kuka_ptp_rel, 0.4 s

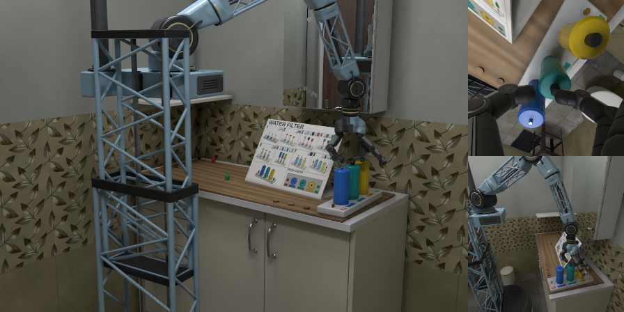R joints 35 58 -1 99 3 23 26, 598 -389 1038, 0 0 -100, 43 -90 0, 27, tips 0 -27 158, 30 125 157, 0 22 155, -30 124 157. Torso joints 855. Base. Camera -1356 -1179 1493, 81 54 -20, 56 -83 0

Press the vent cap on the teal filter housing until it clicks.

PTP_REL {A1 0.06, A2 1.15, A3 0.00, A4 -0.83, A5 0.04, A6 -0.28, A7 -0.09}
GRIP(33.8)
SET_middle({middle_x 0.0, middle_y 4.0, middle_z 5.1})
